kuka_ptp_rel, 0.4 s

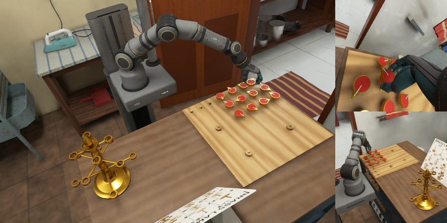R joints -44 49 24 79 -56 26 53, 364 510 88, 0 0 -100, 68 73 0, 35, tips 13 15 105, 18 62 105, 3 63 105. Torso joints 592. Base. Camera 1013 -186 830, -66 24 -71, 44 89 -12

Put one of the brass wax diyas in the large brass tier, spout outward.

PTP_REL {A1 5.83, A2 -11.75, A3 -5.43, A4 13.74, A5 0.59, A6 -3.27, A7 7.72}
GRIP(20.6)
